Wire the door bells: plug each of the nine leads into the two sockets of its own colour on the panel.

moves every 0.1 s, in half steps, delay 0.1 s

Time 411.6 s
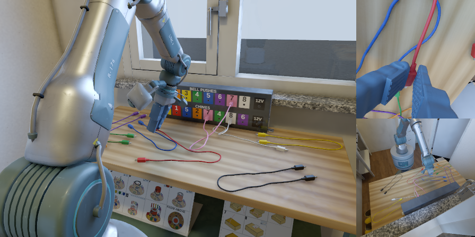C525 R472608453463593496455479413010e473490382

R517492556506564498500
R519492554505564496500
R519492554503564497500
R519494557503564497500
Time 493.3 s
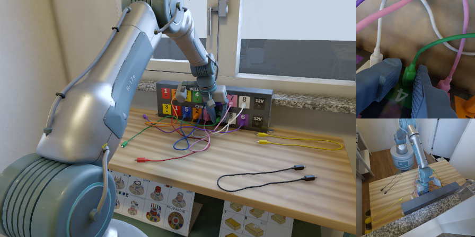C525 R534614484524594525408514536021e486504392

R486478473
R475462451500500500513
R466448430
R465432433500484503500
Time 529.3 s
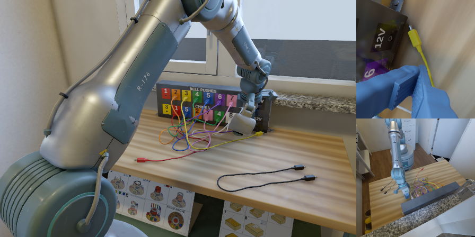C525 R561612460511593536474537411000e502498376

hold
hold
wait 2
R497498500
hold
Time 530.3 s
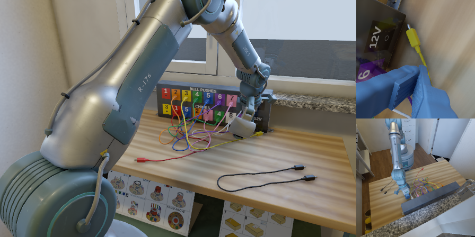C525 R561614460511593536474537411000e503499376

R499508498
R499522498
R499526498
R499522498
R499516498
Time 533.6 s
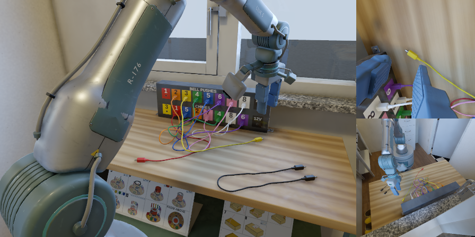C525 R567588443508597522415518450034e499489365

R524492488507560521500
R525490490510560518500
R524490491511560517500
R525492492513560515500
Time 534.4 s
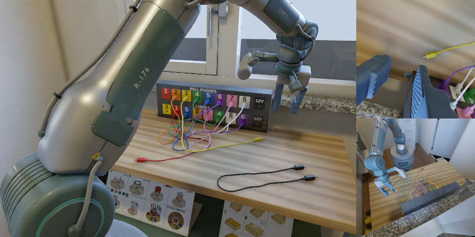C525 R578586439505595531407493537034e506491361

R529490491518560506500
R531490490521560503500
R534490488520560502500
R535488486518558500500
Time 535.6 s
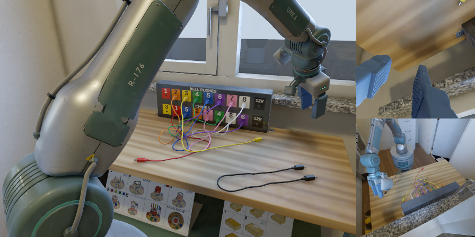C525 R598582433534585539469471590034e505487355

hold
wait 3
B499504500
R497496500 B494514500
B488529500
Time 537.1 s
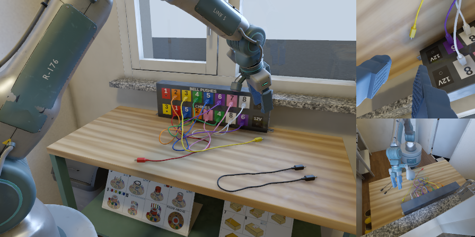C525 R563581445535585539468471590034e471487367

hold
hold
hold
R496496498
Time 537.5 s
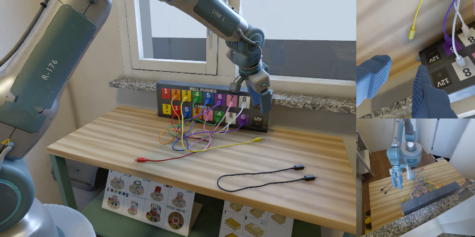C525 R563582445534585539469471590034e470487368

hold
hold
hold
R506514523
R514534545
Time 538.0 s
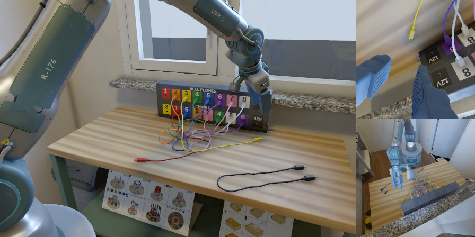C525 R563582445534585540469471590034e470487368

R518566553
R516584541
R509592524
R501590507
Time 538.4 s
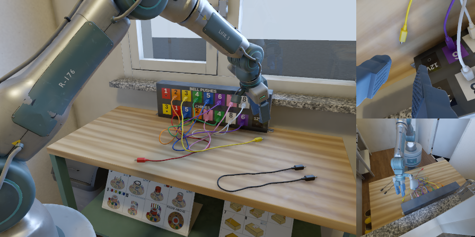C525 R567597455534586539468471590034e477496376

R497574500
R497556497
R499530498
hold
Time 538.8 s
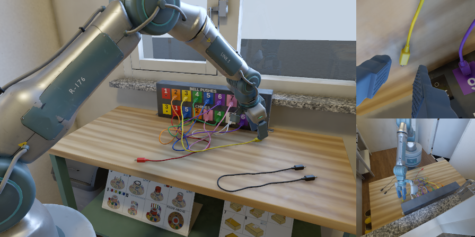C525 R567612455534585539468471590034e482503380

hold
hold
hold
hold
R497512497500500500483
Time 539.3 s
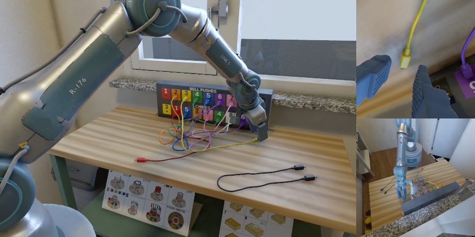C525 R567613455534585539468471590034e482504380

R499526496500500503500
R499530496
R499522498
R497516500
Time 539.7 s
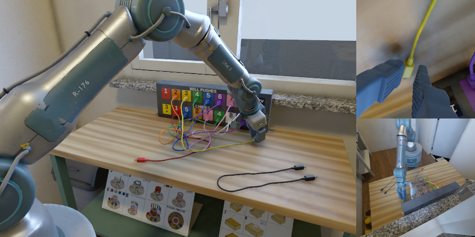C525 R567618455533586539469471590017e484506381

R497512500
hold
hold
hold
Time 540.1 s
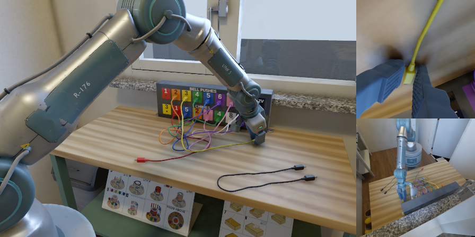C525 R567620455533586539469471590017e485508381

hold
hold
R497502500500500500483
hold
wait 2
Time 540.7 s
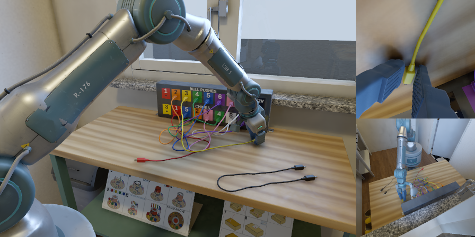C525 R567620455533586539469471591017e484508382

hold
hold
hold
R497488500
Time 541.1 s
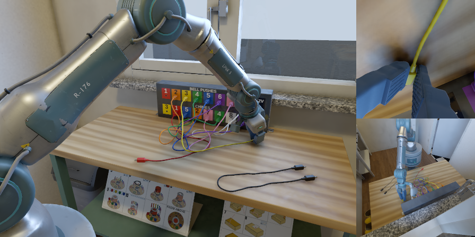C525 R567620455533586539469471590010e485508381

R497476500
R497460500
R499454498
R499468498
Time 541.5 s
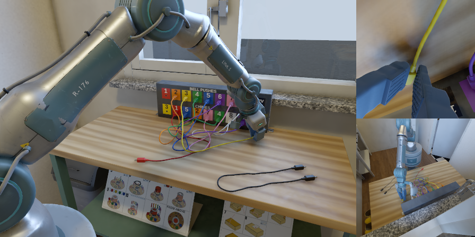C525 R567616455533586539469471590010e483506381

hold
hold
hold
hold
R497466500
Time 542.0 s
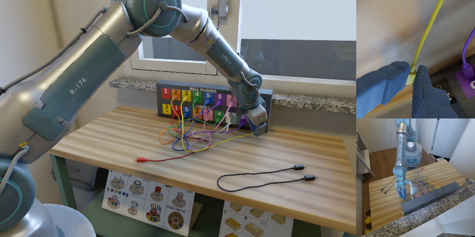C525 R567612455533586539469471590010e482504380

R496432498500498500500
R492400499496492498500
R483394504493486498500
R450410518493484498500
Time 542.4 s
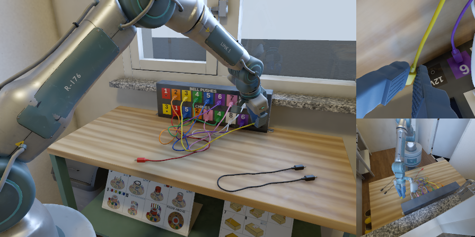C525 R567601455533586539466472590010e479499377

R417434532492482496500
R394464541491480495500
R386484544489476496500
R383498544489474496500
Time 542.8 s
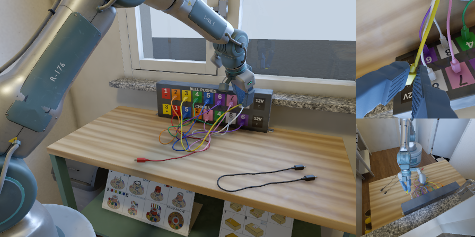C525 R552586461530587538454478586010e468490376

R383500544489474496500
R383498544489474493500
R386498544489474493500
R386498544489472493500
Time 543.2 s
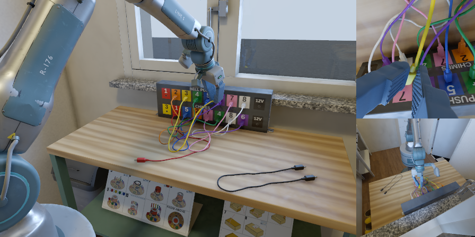C525 R527586471527589536438488577010e457486379

R385500543491472492500
R385498543491472492500
R385496543491474492500
R386500544492474491500
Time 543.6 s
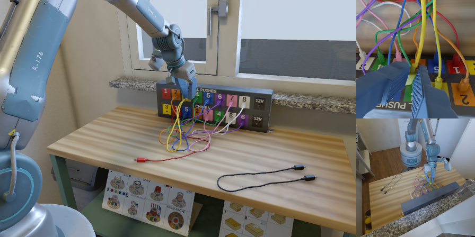C525 R503586481526590535423498564010e447484383

R389506545494476492500
R397526541494476492500
R413550536495478491500
R448580525496480493500
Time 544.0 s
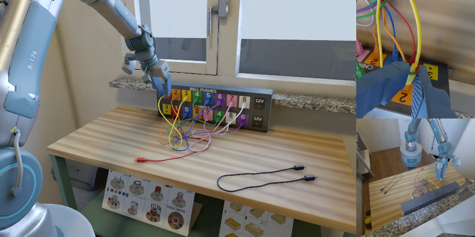C525 R480589490526590534413507549010e438485388

R484598518498482494500
R509592524499486496500
R517570533499490496500
R519540536
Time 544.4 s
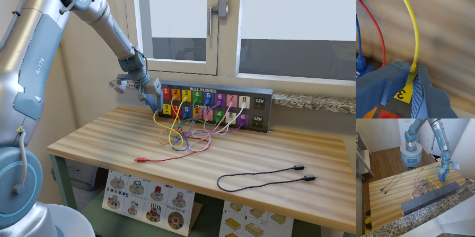C525 R474608496526590535408513536010e437493398

R517520533
R510506518
hold
hold
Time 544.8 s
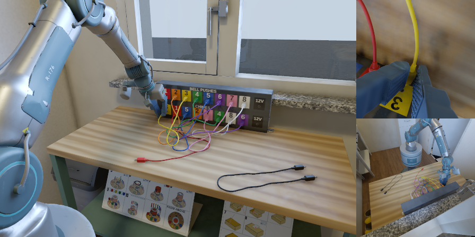C525 R477615503526590535407514534010e439500405

R500496497
hold
hold
R502496496
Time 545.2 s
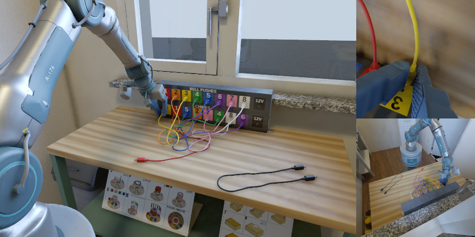C525 R477614503526590535407514534010e439500405

R503496495
hold
hold
hold
R501496504502498499500
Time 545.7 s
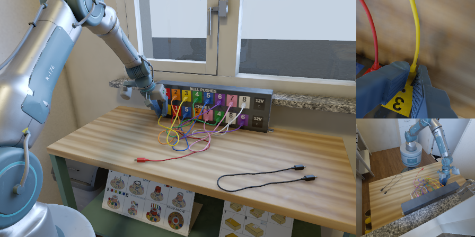C525 R477614503526590535407514534010e440500405

R503496510
R503498510502500499500
R505498509
R505496509
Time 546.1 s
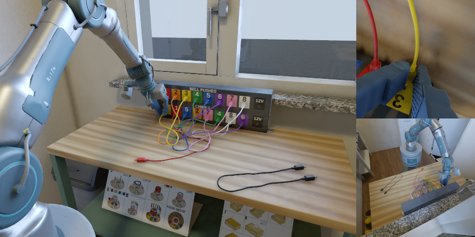C525 R478615505527589536407514534010e440501406

R505494509
R505496509
R506496511
R507496515
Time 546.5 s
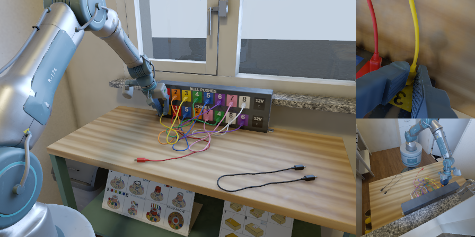C525 R479614507527590535407514534010e440503407

R508496516
R510496518
R508498516
R507496512
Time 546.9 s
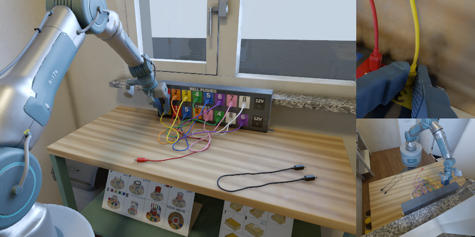C525 R479614508527590534407514534010e441505408

hold
hold
R504496505
R500496497
hold
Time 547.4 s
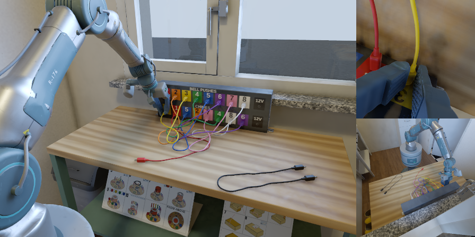C525 R479614508527590535407514534010e441505408

R500496497503500500500
hold
hold
R500496497500500500511
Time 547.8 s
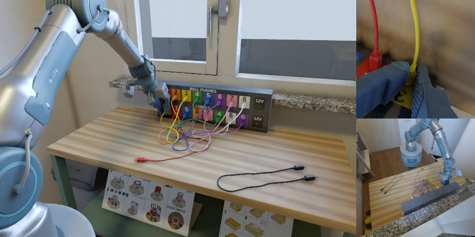C525 R479614508527589536407514534010e441504408

hold
hold
hold
R495488491
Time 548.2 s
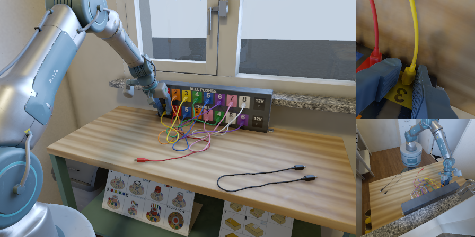C525 R479614508527590536407514534021e441504408

R488468482
R483440480501490502513
R486414483499478506500
R488398476495464509500
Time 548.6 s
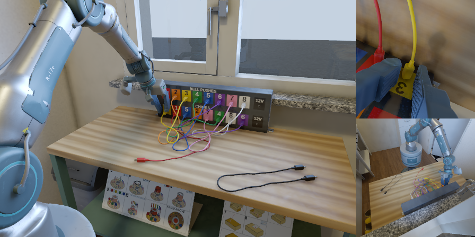C525 R477608506525589537406514532021e439499404

R482392463492452512500
R473410436492444512500
R464448406490438513500
R461482387486434511500
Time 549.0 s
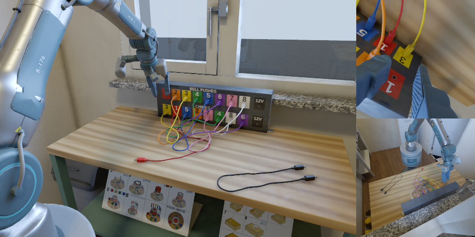C525 R475590501510592538401509505034e440488391

R463498386485434510500
R467502387484436508500
R472504388482436507500
R491508391481434505500
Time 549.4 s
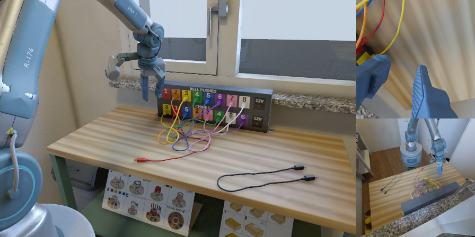C525 R466586475485595527411499455034e441480380

R520514398483434504500
R531526402481436502500
R520540395480436498500
R504552388481436495500
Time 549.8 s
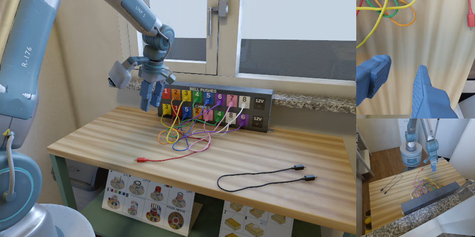C525 R468589454475597506441490420034e444480377

R496558382482438494500
R495562390485446494500
R495564406489456493500
R497562433492470494500
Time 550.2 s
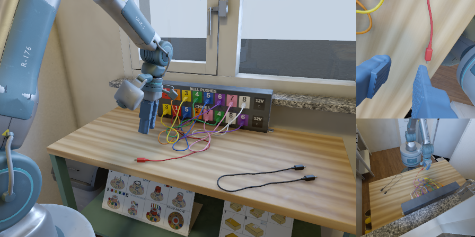C525 R468601431480597485480481404034e444479375

R498558460495482497500
R499542483
R499518493
hold
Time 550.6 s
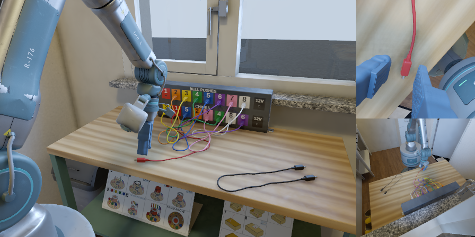C525 R467613422485597479495478403034e446481378

hold
hold
R499516498500500500483
R496530498
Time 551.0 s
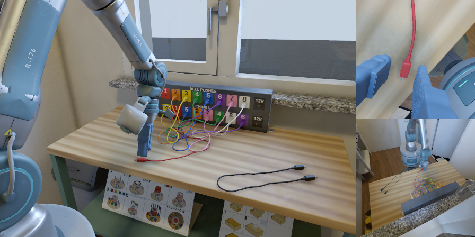C525 R467614421485597479495478403034e446481378

R496532498
R499522498
R500516500
R500512500
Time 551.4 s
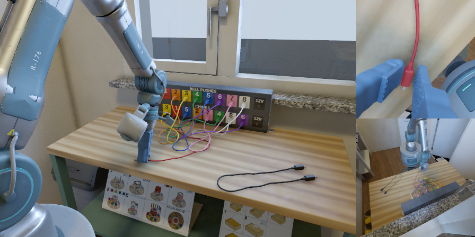C525 R467619421485596478495477403017e447483382

R499506498
R499506498500500500483
hold
hold
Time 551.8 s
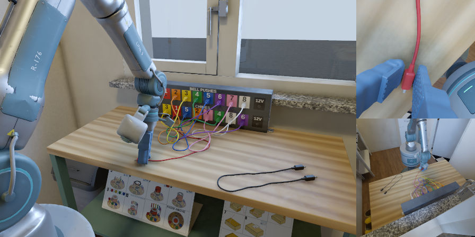C525 R467621421485597478495477403016e448484382

hold
R500504497
R500494497
R500482497
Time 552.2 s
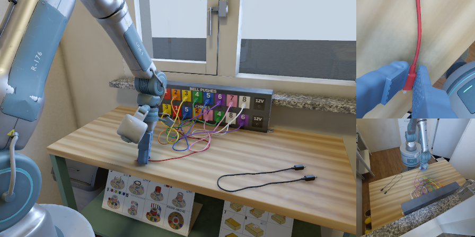C525 R467621421485596478495477403011e448484383

R499464498
R497456497
R499468498
hold
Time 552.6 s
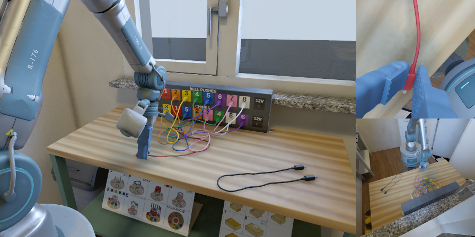C525 R467616422485597479495478403011e446481379

hold
hold
R501476520500506500500
R503456547502514499500
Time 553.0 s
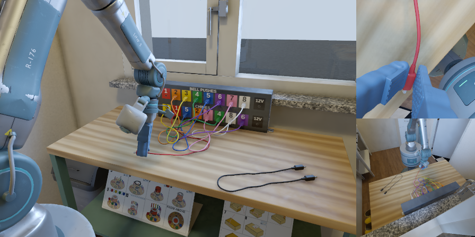C525 R467614422485596478495477403011e445481378

R504448577503532500500
R505454594503550500500
R508460597503562500500
R505464591504566499500
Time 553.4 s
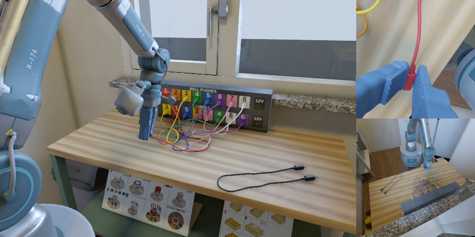C525 R468605436481597483473478406011e445482381

R505466584506568501500
R506468580506566501500
R507470577504566499500
R505470576503566497500
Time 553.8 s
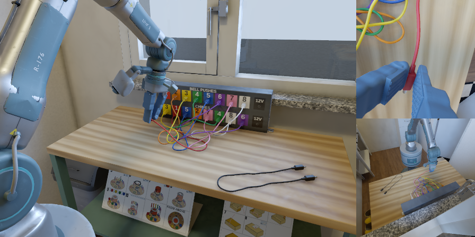C525 R469598455477597495432480430011e447485385

R505470576503566497500
R508470576505566496500
R510470578503568497500
R509468580503568497500
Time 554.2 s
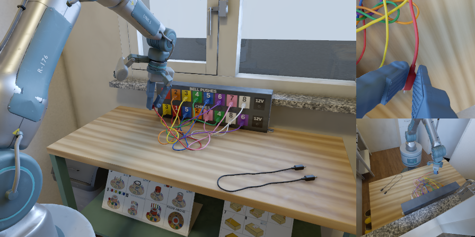C525 R471592472480598507406483470011e447488389

R509472586502566496500
R510484588502562496500
R511514576503554497500
R516540560502544499500
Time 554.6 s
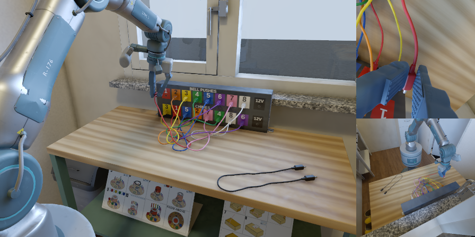C525 R473587491488598516403485518011e446494396

R516544544502528499500
R514530533502512499500
R508512516502504499500
R504502502
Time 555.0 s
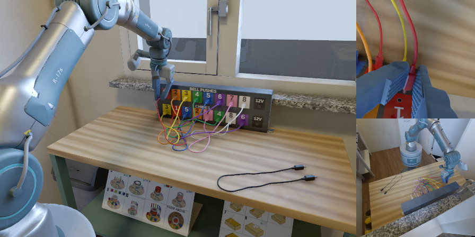C525 R476595502493598518409486539011e448503404

hold
hold
R503498503
R508498509
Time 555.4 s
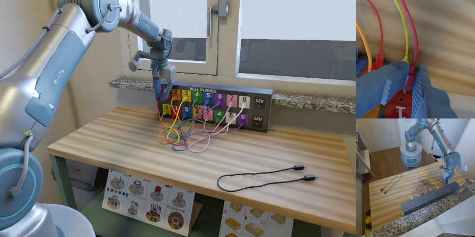C525 R477596502493598518409486539011e448504405

R509498511
R506496508
R504496507
R504496507
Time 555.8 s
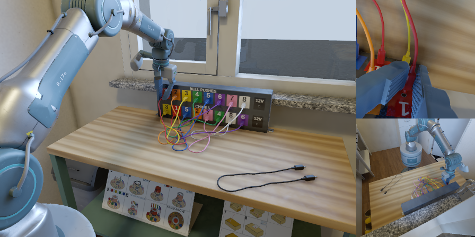C525 R478596505493598518409486539011e449506407

R505498509
R506498511
R507496512
R509496514
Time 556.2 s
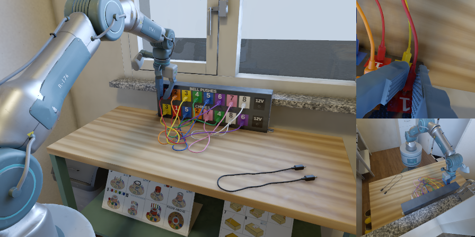C525 R479596507493598518409486539011e450509409

R510496515
R507496512
R507496512
hold
